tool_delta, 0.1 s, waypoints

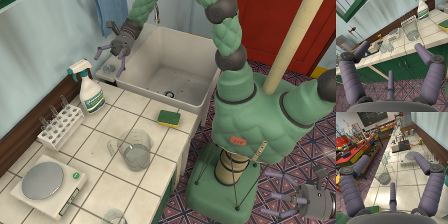R -200 563 661, -26 7 -96, -94 -25 24, 102. L 268 621 221, -97 7 23, 24 5 97, 102. Camera 865, 1 78 62, 100 -1 0

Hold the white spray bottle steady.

R498511497496484497500 L500500500
